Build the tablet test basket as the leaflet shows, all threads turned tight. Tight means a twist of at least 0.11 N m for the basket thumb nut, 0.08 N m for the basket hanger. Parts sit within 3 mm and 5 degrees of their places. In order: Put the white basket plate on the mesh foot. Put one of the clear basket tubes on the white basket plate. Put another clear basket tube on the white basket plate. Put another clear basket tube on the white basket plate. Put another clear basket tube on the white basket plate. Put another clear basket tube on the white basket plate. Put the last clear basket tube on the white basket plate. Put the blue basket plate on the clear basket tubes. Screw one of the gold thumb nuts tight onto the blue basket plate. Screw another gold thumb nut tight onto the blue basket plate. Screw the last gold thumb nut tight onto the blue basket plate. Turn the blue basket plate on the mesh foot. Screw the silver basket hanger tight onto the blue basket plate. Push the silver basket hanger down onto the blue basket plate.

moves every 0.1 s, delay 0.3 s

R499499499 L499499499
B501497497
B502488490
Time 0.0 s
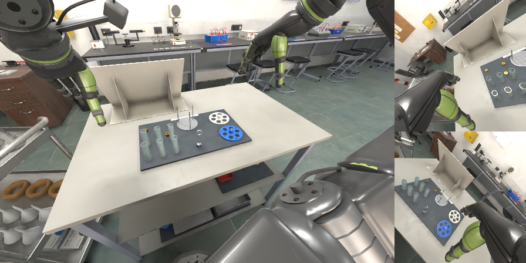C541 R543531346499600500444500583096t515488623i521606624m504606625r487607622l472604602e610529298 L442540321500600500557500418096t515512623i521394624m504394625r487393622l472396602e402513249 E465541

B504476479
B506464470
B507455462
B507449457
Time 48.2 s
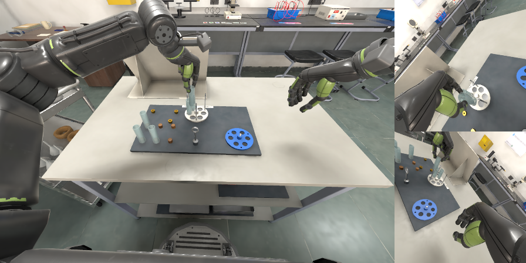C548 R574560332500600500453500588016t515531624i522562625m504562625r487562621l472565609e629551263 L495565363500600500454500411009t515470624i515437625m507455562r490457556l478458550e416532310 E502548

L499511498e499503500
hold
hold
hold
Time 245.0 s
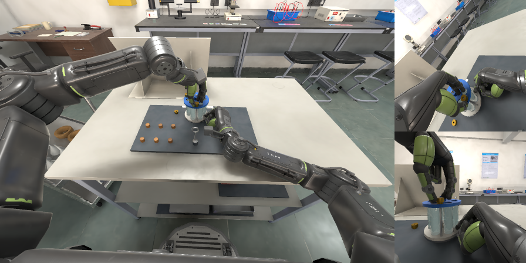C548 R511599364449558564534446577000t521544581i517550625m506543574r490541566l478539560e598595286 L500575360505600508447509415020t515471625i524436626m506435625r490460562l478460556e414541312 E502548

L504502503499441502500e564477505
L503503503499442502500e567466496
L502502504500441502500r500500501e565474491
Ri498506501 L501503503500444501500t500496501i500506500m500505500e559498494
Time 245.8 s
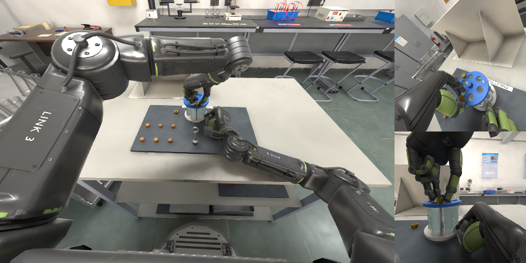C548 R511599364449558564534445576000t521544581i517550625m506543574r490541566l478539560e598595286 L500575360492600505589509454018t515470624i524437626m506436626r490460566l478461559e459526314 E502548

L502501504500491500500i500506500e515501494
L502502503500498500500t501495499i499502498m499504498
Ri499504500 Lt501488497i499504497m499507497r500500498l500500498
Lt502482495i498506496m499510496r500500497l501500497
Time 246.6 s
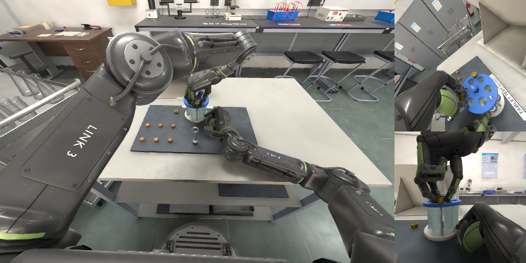C548 R511599364449558564534445576000t521544581i517551625m506543574r490541566l478539560e598595286 L500576360491600500600509501008t515468623i524447625m506442625r490460564l479461557e477525308 E502548

Ri499503500 L502501500499532500500t500492498i499505499m500507497r500500497l500500498e460488509
Ri499503500 L502501499500540500500t499490497i499506498l500499498e450495512
Ri499503500 L502501500500548499500t498488496i499507497m500507497r500499497l500499498e444496510
Ri499503500 L502501501500555499500t498486495i498509496m500508496l500499498
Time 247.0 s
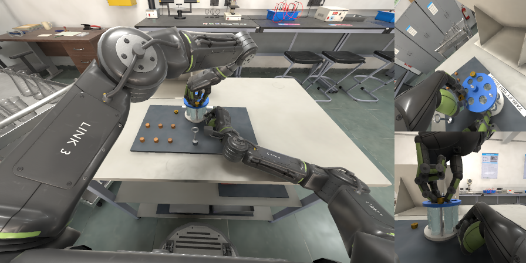C548 R511599364449558564534445577000t521544581i517551625m506543574r490541566l478539560e598595286 L500576360491600501599509489008t516468624i523447625m505442625r491460561l479460555e473523309 E502548

Ri499503500 L501500501500558500500e438496501
Ri499503500 L500500501499559500500i498507497r499499499l500499499
Ri499503500 L499500502499558500500r499499499
Ri499503500 L499500502500557500500e440512491
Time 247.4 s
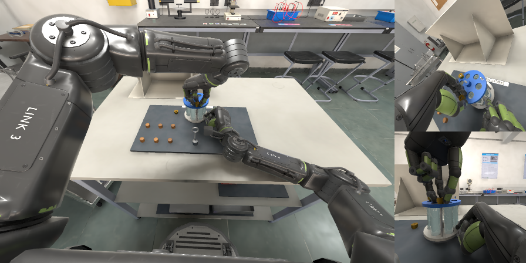C548 R511599364449558564534445577000t521544581i517551625m506543574r490541566l478539560e598595286 L500576360494600507570509429008t516468624i524447625m506443625r491459558l479459552e451520313 E502548

Ri499503500 L499500502500553500500
Ri499503500 L498500503500550499500t497486496r500499499
Ri499503500 L498500504500546499500
Ri499503500 L498500504500541499500
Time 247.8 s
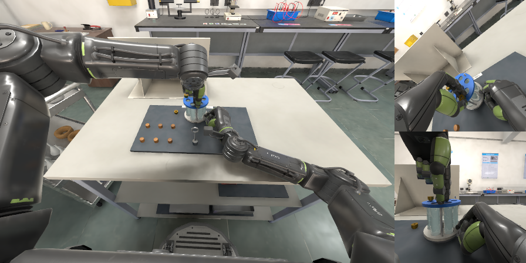C548 R511599364449558564534445577000t521544581i517551625m506543574r490541566l478539560e598595286 L500576359500600508493508401008t516468623i524447625m506443625r490458557l478458551e425523311 E502548

Ri499503500 L498500505500539499500
Ri499503500 L498500505500539499500
Ri499503500 L499500506500540500500e506538509
L499500506500540500500t499489497i499506498m500507497e519548514
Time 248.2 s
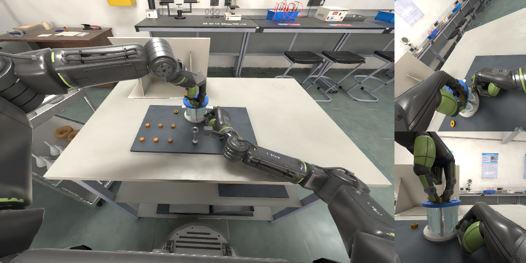C548 R511599364449558564534445577000t521544581i517551625m506543574r490541566l478539560e598595286 L500576359506600506432508427008t515468624i524446625m506442625r490457556l478458551e412532309 E502548

Re500502499 L499501506500545499500t500496499i499502499m500503499e534542516
L500502505499550499500t500501500i500499500m500499500
Ri499502500 L501501504499537499500t500503500i500497500m500497500
Ri499502500 Lt499505500i500496500m500495500
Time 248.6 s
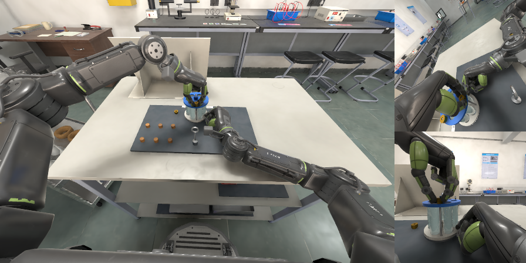C548 R511599365450558564534445576000t521544581i517551625m506543574r490541566l478539560e598595286 L500575359508600502403508477008t515468624i524447625m506442625r490457556l478458551e415547313 E502548

Ri499502500 L502501502500486501500
Ri499502500 L502501501500462502500t500501500
Ri499502500 L502501500499452501500t500498500i500495500m500498500r500500503l501502502
Ri499502500 L503501500500453499500t500498500i500495500r500501504l501502503
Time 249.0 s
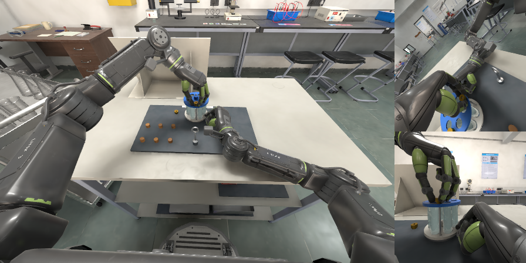C548 R511599365450558564534445576000t521544581i517551625m506543574r490541566l478539560e598595286 L500575360509600498404510526015t515471624i524443625m506439626r490457556l478458551e428552317 E502548

Ri499502500 L503501501500455499500r500502507l500502506e479481490
Ri499502500 L503499501499457499500i500498500
Ri499502500 L503497502499457500500i500499500r500500503l500501503e502475499
L504498503499455500500m501500500r500500502l501500502
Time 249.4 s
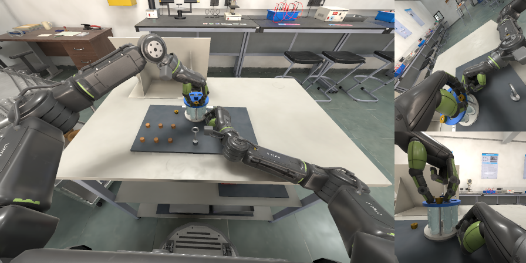C548 R511599365450558564534445576000t521544581i517551625m506543574r490541566l478539560e598595286 L500576359508600504407508465019t515471624i524438625m506436626r490458558l479460553e414551312 E502548

L504499503499452500500r500500502
L503501503500448500500l500500502e537480511
L503501503500445501500r500500502l500500501
L502501503499443501500
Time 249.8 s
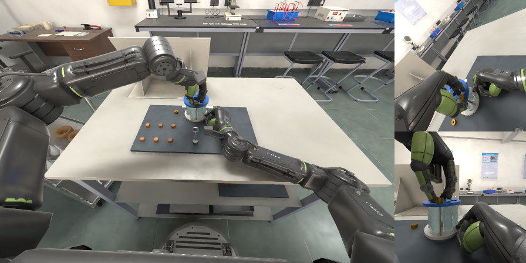C548 R511599364449558564534445577000t521544581i517551625m506543574r490541566l478539560e598595286 L500575359505600507446509416020t515471624i524436625m506435626r490459564l478461558e413541311 E502548

L503502503499442501500e561478505
L503502502499442501500e565465496
L502502503499441501500e565473492
L502504504500444501500t500496500i500505500m500501499
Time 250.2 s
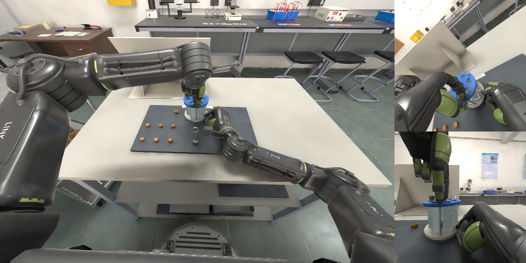C548 R511599364449558564534445576000t521544581i517551625m506543574r490541566l478539560e598595286 L500575359499600509522509403020t515471624i524436625m507435626r490459566l478461559e432535316 E502548

L502504503499453501500e551500492
Ri499501500 L501504502499461501500t500496500i500505500e547493487
L501501503500465501500t500496500i499499499e546492483
L502500503500477500500t501497499i499503499m500501500e531498488
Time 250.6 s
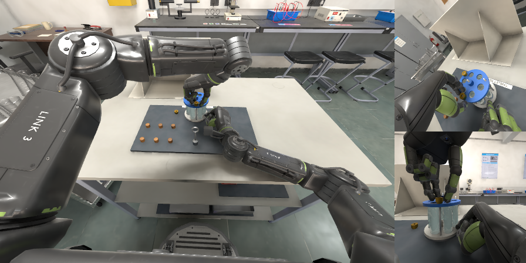C548 R511599365449558564534445576000t521544581i517551625m506543574r490541566l478539560e598595286 L500575360493600505588509453019t515470624i524437625m507436626r490459566l479461559e458526315 E502548

L502499503500491500500t503492497i499506498m499504499r500500498l500500499
Lt504486495i498511497m499506497r500500497l501500497
Lt504484495i498511497m499506498r500500497
L502501503t502491498i498508498m500502500r500500497l501499497
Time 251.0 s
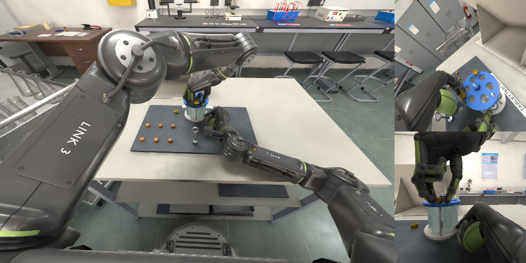C548 R511599365449558564534445576000t521544581i517551625m506543574r490541566l478539560e598595286 L500576359491600500600509500016t512468624i524437626m507436625r490459566l479461559e476525309 E502548

Ri500500499 Lt502493498r500500497
L501501503499506500500t502492498r500500497l500500498
L500502504499523500500t502490497i499510497m500502499r500500497l500500498e473488506
L499502504500537500500l500500498e455489511
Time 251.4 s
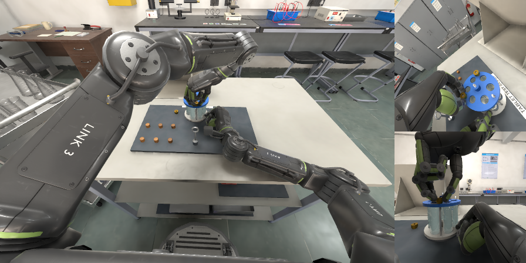C548 R511599365450558564534445576000t521544581i517551625m506543574r490541566l478539560e598595286 L500575359491600500600509501009t513464623i524438626m506442623r490459563l479461556e476525309 E502548

L499501504500546499500t503488496i499510497r500499497l500499498e444497513
L500500504500552499500t503486496m500503499l500499498e441496508
L501500504500556499500t503485495i498510497r500499498e439494503
L502500503500558499500l500499499e437498499
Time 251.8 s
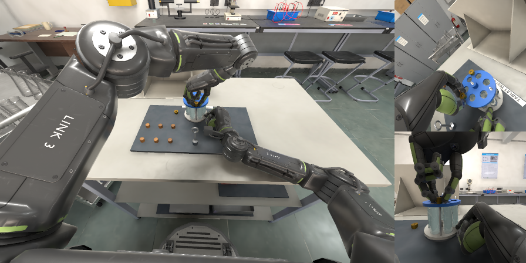C548 R511599365449558564534445576000t521544581i517551625m506543574r490541566l478539560e597596286 L500576359491600502595509472008t513465623i524440626m506442623r490460559l479460554e466522311 E502548

L501501502500559499500r499499499l500499499
L501501502500558500500t505486495
L501501502500555500500e445513490
L501501502500551500500t504489497i498508497m500502499r500499499
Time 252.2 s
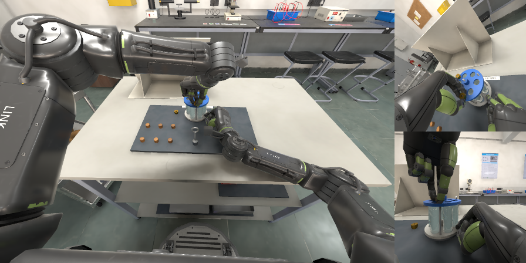C548 R511599365450558564534445576000t521544581i517551625m506543574r490541566l478539560e598595286 L499576360496600508546509412008t512464623i524440626m506442624r490458557l478459552e441520313 E502548

L502501503499548499500t504491498m500501500
L502501504499544499500i498508497
L501501503500540499500t503489497
L501501503501539500500t503487495m500501499
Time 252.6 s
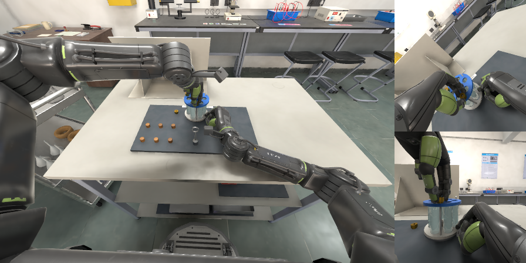C548 R511599365450558564534445576000t521544581i517551625m506543574r490541566l478539560e598595286 L499576359502600509467509406008t513464623i524440626m506442623r490458556l478458551e418526310 E502548

L502501503501539500500t502489497m500500499e501531507
L502501503500540500500t502490497e512541512
Re499502499 L502501503500542500500t501494498i499505498e526546515
L501502504499548500500t500499500i500501500
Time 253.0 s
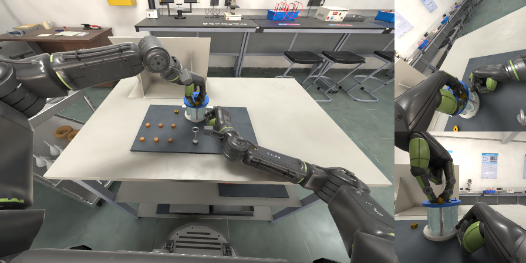C548 R512599364450558564534445576000t521544581i517551625m506543574r490541566l478539560e598595286 L499576360507600505419509442008t514465624i524440626m506443624r490457556l478458551e411536309 E502548

L501502503499547500500t500502500i500499500m500499501
L502501501500529500500t500504500i500497500m500496501
Ri499502500 L502501501500504501500t500504500
L500501502500476502500
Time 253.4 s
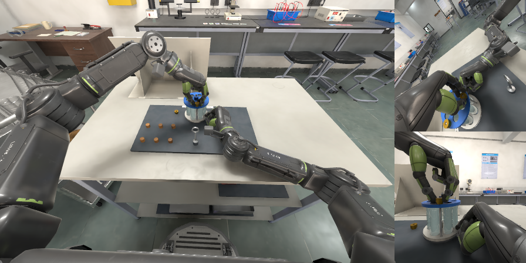C548 R512599364450558564534445576000t521544581i517549625m506543574r490541566l478539560e598596286 L500576360509600500400509501009t514465624i524438626m506442623r490457556l478458551e421552315 E502548

Ri499502500 L500501502500456501500i500498500r500500501l500500501
Ri499502500 L501500501500452500500r500501501l500501501
Ri499503500 L502500501500454500500t500501500r500501502
Ri499503500 L503500502500455500500m500499501r500500503l501501503
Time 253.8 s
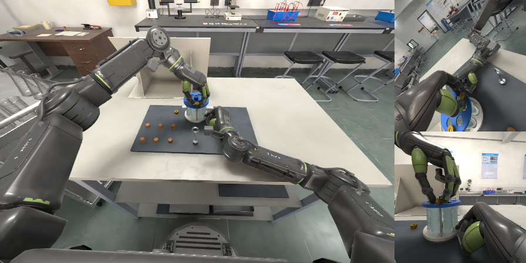C548 R512599365450558564534445576000t521544581i517550625m506543574r490541566l478539560e598596286 L499576360508600499401508511016t514469624i524436626m506438624r490457556l478458551e424552316 E502548

Ri499503500 L503498502500457500500t501502500i499501499m500498501r500501504l501501503e495476496
Ri499503500 L503497501500457500500
L503498502500454500500r500502504l501502503
L504500503499450500500r500502504l501502503
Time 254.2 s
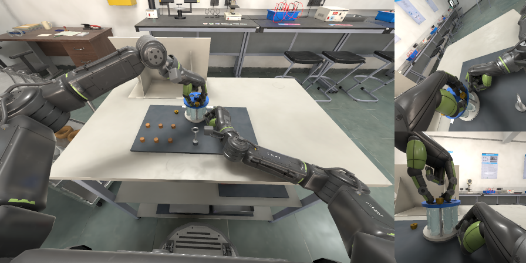C548 R512599364450558564534445576000t521544581i517550625m506543574r490541566l478539560e598596286 L499576359507600505417508445018t514469624i524434626m506438624r490458558l478459552e412548311 E502548

Ri499503500 L504501503499446500500e541481512
L503501503500444500500r500500502l500500502e551482512
L503501503500442501500m501499500e558485510
L503502503499442501500r500499501e563475503
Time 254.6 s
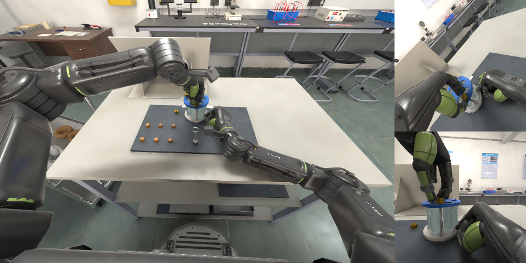C548 R512599365450558564534445576000t521544581i517550625m506543574r490541566l478539560e598596286 L499575359503600508469509405020t515471624i523435625m506436625r490460563l479462557e418539313 E502548

Ri499503500 L503503503498442502500l500499501e566465494
L502503504499442501500r500500501e565480493
L502503504500447501500t500501500i500504500m500504500e556499494
Ri499503500 L501504502499456501500e549501492
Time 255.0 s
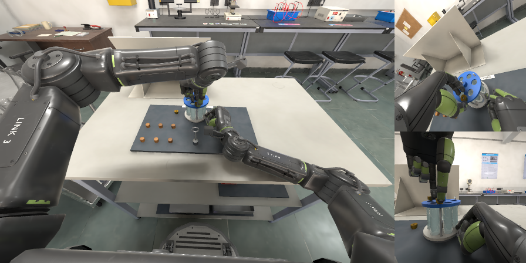C548 R512599365450558564534445576000t521544581i517550625m506543574r490541566l478539560e598596286 L500575360497600508550509414020t515471624i523435625m507436625r490460565l479462558e441530316 E502548

Ri499503500 L501502502499462501500m500504500e546495486
Ri499503500 L501502503500469501500i500504500m500504500e542496484
Ri499503500 L502501504500483500500t501501500i500504500m500504500
L502501504500495500500i500504500m500505500
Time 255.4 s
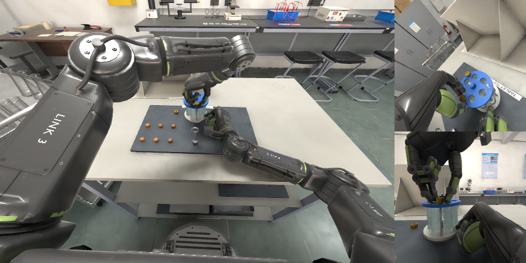C548 R511599364450558564534445576000t521544581i517551625m506543574r490541566l478539560e598596286 L499576360492600502596509473018t514472624i523438625m507438625r490460566l479461559e465526313 E502548

L501502503i500504500m500505500
Li500504500m499500500
Li500504500
Ri499502500 Li500505500
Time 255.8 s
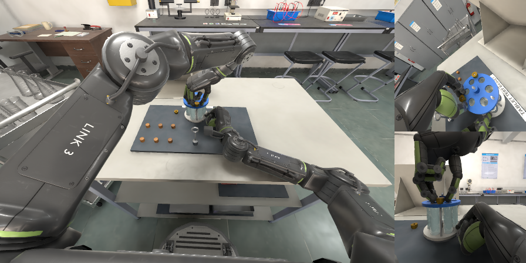C548 R511599364450558564534445576000t521544581i517551625m506543574r490541566l478539560e598596286 L499575360491600500600509502015t514473624i523443625m507442625r490460566l479461559e476525309 E502548

Lt501497500i500501499m500503499
Ri499502500 Lt501491499i499503498m500506498r500499498l500500498
Ri499502500 Lt502485497i498505497m500509497r500500497l501500497
Ri499502500 L502501502500505500500t501490497i499504498m500507497r500500497
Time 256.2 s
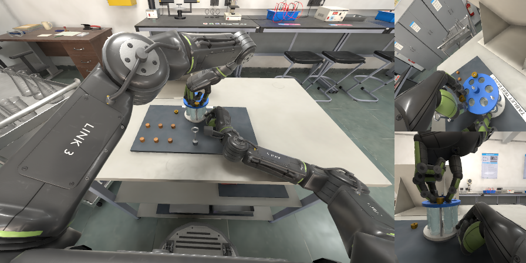C548 R511599364450558564534445576000t521544581i517551625m506543574r490541566l478539560e598596286 L499576360491600500600509501014t514473624i524446626m506442625r490460566l479461559e476525309 E502548

Ri499502500 L503501501499520500500r500500497l501499497e478487502
Ri499502500 L503501500499535500500t500492498r500500497e461487508
Ri499502500 L503501500500543500500i498505498r500500497l500500498e451494511
Ri499502500 L503500501500545499500t497489497i498508498m499508497r500500497l500500498
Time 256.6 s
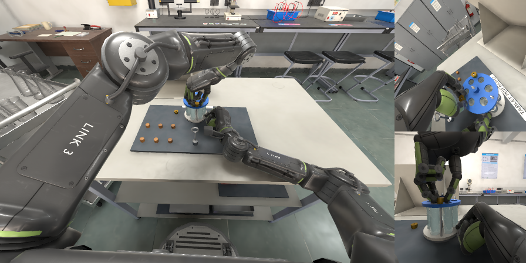C548 R511599364450558564534445576000t521544581i517551625m506543574r490541566l478539560e598596286 L499576360491600501600509498009t516469624i523447625m506444625r490460563l479461557e475524309 E502548

Ri499502500 L502500502500545499500t497487496m499509496l500500498
Ri499502500 L502500502500542500500t497486496i498509497m499510496r500499497l500499498
Ri499502500 L501500501500527500500t498485496m500511496l500499498
Ri499502500 Lt497485496
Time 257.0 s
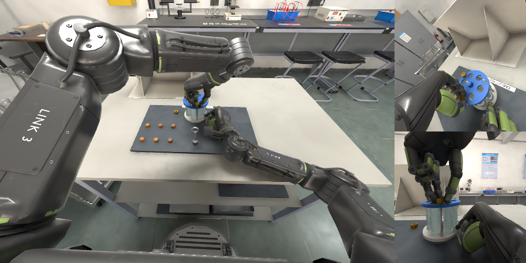C548 R511599364450558564534445576000t521544581i517551625m506543574r490541566l478539560e598596286 L500576359493600505583509444008t517469624i523446625m506444625r490460560l479460554e457520312 E502548

Lm500511495r499499499l500499499
hold
L501501503499503501500
L501501502499518500500r500498499
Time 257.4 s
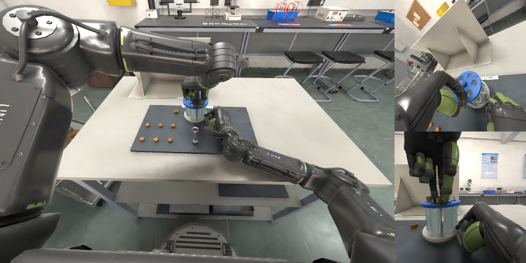C548 R511599364450558564534445576000t521544581i517550625m506543574r490541566l478539560e598596286 L500576359496600508553509416007t517469624i523448625m507444626r491459557l479459551e445518312 E502548

Ri499503500 L500501502499535500500
L499501502500544500500t497485495i499506498
L499501502500545500500e452508493
L499501503499545500500
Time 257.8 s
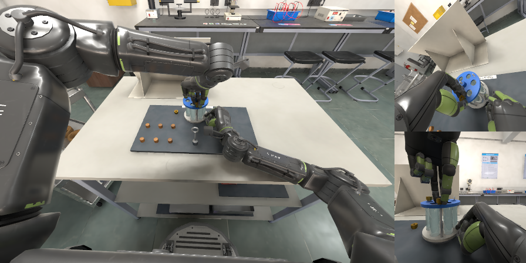C548 R511599364449558564534445576000t521544581i517550625m506543574r490541566l478539560e598596286 L500576359496600508544509410007t516469624i523448625m507444626r490458556l478458551e441518312 E502548

Ri499504500 L498501504500542500500
L498500504500527499500
hold
L499501504500501500500
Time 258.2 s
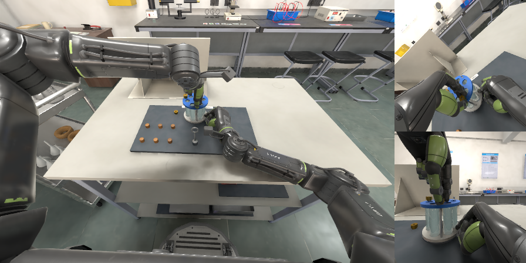C548 R511599364449558564534445577000t521544581i517550625m506543574r490541566l478539560e597596286 L500576359501600509480509402007t516469624i524448625m507444626r490457556l478458551e422522310 E502548

hold
Lt496485495m498512494
Ri499504501 L499501504499502500500
L499501504499516500500
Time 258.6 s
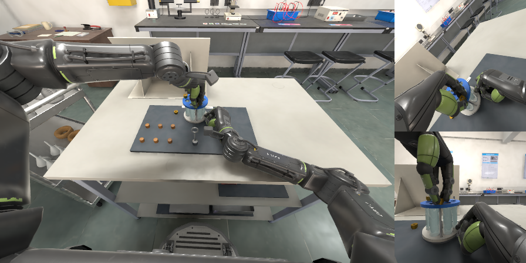C548 R511599364449558564534445577000t521544581i517550625m506543574r490541566l478539560e597596286 L500576359504600509457510410007t516469624i524448625m507444626r490457556l478458551e416526309 E502548

L499501504499530501500e485512497
Ri498505501 L498501504499537500500e487517499
L498501505499538500500e491528503
L498501506500538500500e500540509
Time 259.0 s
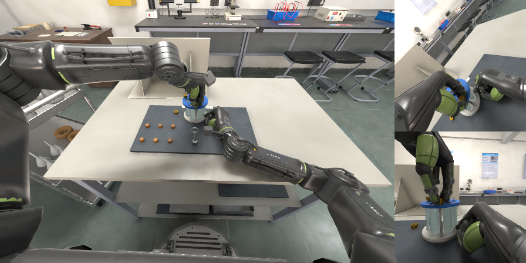C548 R511599364449558564534445577000t521544581i517550625m506543574r490541566l478539560e597596286 L500576359505600508448509415007t516469624i524448625m506444626r490457556l478458551e414527308 E502548

L499501506500541500500e510543512
Ri499503500 L499501505499538499500
L500501504499522499500t496485495i499504498m499512493
L501501503499508500500
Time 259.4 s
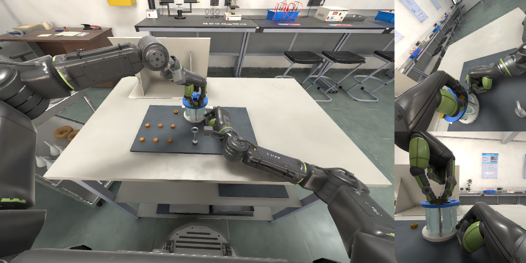C548 R511599364449558564534445576000t521544581i517551626m506543574r490541566l478539560e598596286 L500576359507600505411509455007t516469624i524448625m506444626r490457556l478458551e411538310 E502548

Ri499501500
hold
hold
Ri499501499
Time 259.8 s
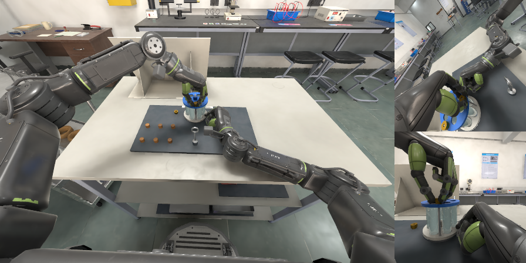C548 R511599364450558564534445576000t521544581i517552626m506543574r490541566l478539560e598596286 L500576359509600502401509489007t516469624i524449625m506445626r490457556l478458551e416546313 E502548

L501501504
Ri499500499
Lt495485495i499503499
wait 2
Ri500500499 Lt496490497i499502499m500508496
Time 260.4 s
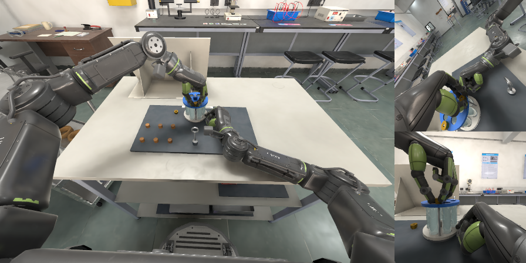C548 R511599365450558564534445576000t521544581i517551625m506543574r490541566l478539560e598596286 L500576359509600501401509489007t516469624i524449625m506445626r490457556l478458551e416546313 E502548

Lt499498499i500501500m500502499
Lt500502500i500498500m500499500
Lt500503500i500496500m500497500
Lt499505500i500491500m500492500r500501501l500500501
Lt499505500i500488500m500490499r500502503l500502504
Lt499502500i500490500m500494499r500501503l500501503
Lt499497500i500495500r500501506l501502505
Li499499500m500501500l500500503
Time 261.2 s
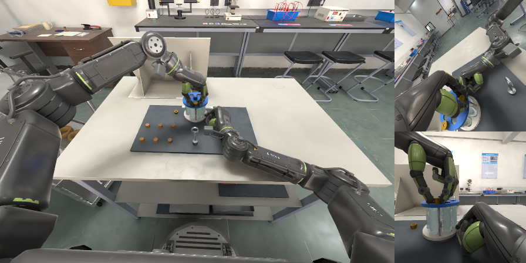C548 R511599365450558564534445576000t521544581i517551625m506543574r490541566l478539560e598596286 L500576359509600501401509489015t516473624i524444625m506441626r490457556l478458551e416546313 E502548

Ri499500499 Lt500496500r500500502l500500503
L501501503500495500500t500498500r500500502l500500502
L502501502500480501500r500500502e487485493
L502500502500466501500
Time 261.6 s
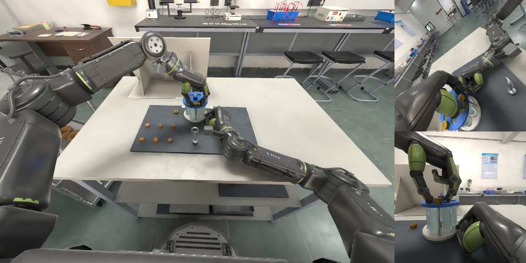C548 R511599365450558564534445576000t521544581i517551625m506543574r490541566l478539560e598596286 L500576359509600501401509489023t515473624i524435625m506435625r490459562l478460556e416546313 E502548

L502499501500461500500r500500502l501500501
L502499501499461499500
L503498501499461499500r500501501e504470495
L503498502500460500500e514466497
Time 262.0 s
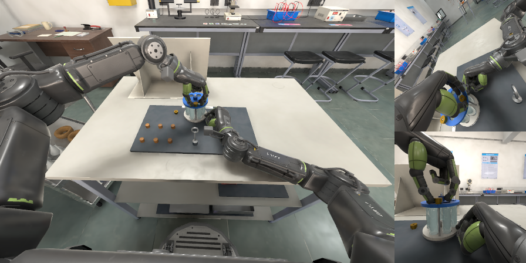C548 R511599365450558564534445576000t521544581i517551625m506543574r490541566l478539560e597596286 L500576359507600504408508463021t515472624i523435625m506436625r490459564l478460558e412541311 E502548

L502499502500457500500
L502501503499454500500
L503501504499450500500e544479508
L503501504499446500500e555480508
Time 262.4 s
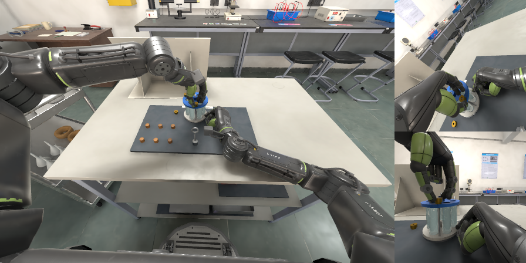C548 R511599365450558564534445576000t521544581i517551625m506543574r490541566l478539560e598596286 L500575359505600508443509418021t515471624i523435625m506436625r490460566l479460559e413529308 E502548

L503501504500443501500e562488508
L503502503499443501500t500495500i500503500m500505500e563498507
L503504502499443501500
L502505502499447501500i500503500m500505500
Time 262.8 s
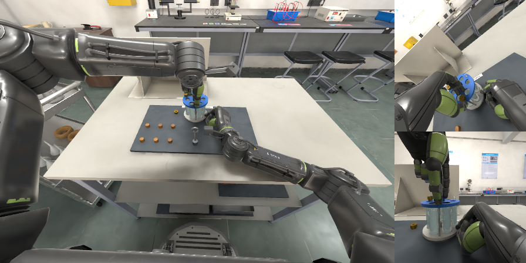C548 R511599365450558564534445576000t521544581i517550625m506543574r490541566l478539560e598596286 L500575360500600509511509401021t515471624i523435625m506436625r490460566l479460559e430520311 E502548

L502505501499467501500t500496500i500504500m500499500
L502503501499488500500t500498500
Lt500501500i500504500
Lt500497499i500501500m500504499
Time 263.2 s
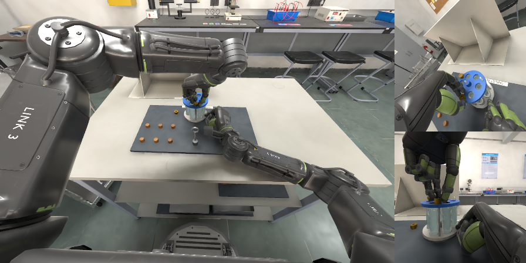C548 R511599365450558564534445576000t521544581i517550625m506543574r490541566l478539560e598596286 L500575360493600506580509441014t515467624i523438625m506438626r490460566l479460559e455522313 E502548

Lt500490497i499503499m500507498r500500498l500500499
Lt501487496i499504498m500507497r500500497l500500497
Ri499501500 L502502502t501489496i499505498
L502502502m500507497r500500497l501500498
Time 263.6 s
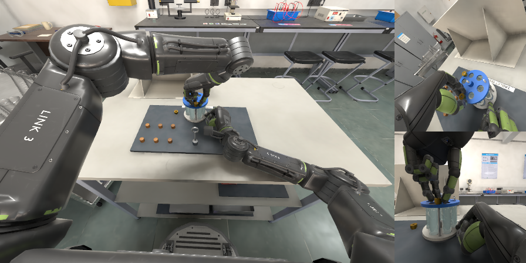C548 R511599365450558564534445576000t521544581i517550625m506543574r490541566l478539560e598596286 L500575359492600505586509450011t515466624i524440626m506438626r490460566l479460559e458524314 E502548

Lt500490497r500500497l501499498
Ll501499498
Lr500500497l500500498
Lm499508497l500500498
L501502502500509500500t501483494i499508497m499511496r500499497l500500498e492492498
